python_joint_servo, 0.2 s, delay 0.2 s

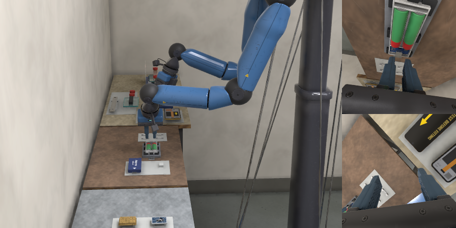R joints 5 -4 116 0 -90 -150, 481 -250 130, 37 -4 -93, -54 -82 -18, 73. L joints -12 15 78 29 -87 -78, 517 13 60, 0 -49 -87, 100 0 0, 18. Torso joints 802. Base. Camera 510 1962 751, -4 -95 -30, -100 4 -1
right.servo_j([0.082, -0.073, 2.029, -0.005, -1.573, -2.618])
right.gripper.move(0.073)
left.servo_j([-0.207, 0.256, 1.365, 0.506, -1.514, -1.365])
left.gripper.move(0.018)
torso.move(0.802)
base.move(0.000, 0.000, 0.000)

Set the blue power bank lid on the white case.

left.servo_j([-0.131, 0.302, 1.395, 0.341, -1.648, -1.403])
left.gripper.move(0.064)
